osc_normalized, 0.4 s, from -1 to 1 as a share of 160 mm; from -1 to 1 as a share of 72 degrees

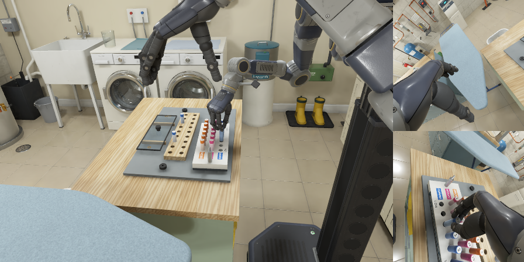R 383 -92 110, 0 0 -100, 61 79 0, 8, tips 15 33 124, 24 55 125, 6 57 125, -10 43 56, -22 41 51. L 420 362 471, 0 0 -100, -100 0 0, 96, tips 15 12 123, 21 -106 124, 4 -106 125, -13 -107 122, -28 -104 102. Base. Camera 321 816 627, 15 -85 -50, -99 -15 -5

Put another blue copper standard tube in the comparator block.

[0.002, 0.008, -0.057, 0.000, 0.000, 0.000, 1.00, 0.000, 0.000, 0.000, 0.000, 0.000, 0.000, 0.000, 0.000, 0.000, 0.000, 0.000, 0.000, 0.000, 0.000, 0.000, 0.000, 0.000, 0.000, 0.000, 0.000, 0.000, -1.00, 0.000, 0.000, 0.000, 0.000, 0.000, 0.000, 0.000, 0.000, 0.000, 0.000, 0.000, 0.000, 0.000, 0.000, 0.000, 0.000, 0.000, 0.000]
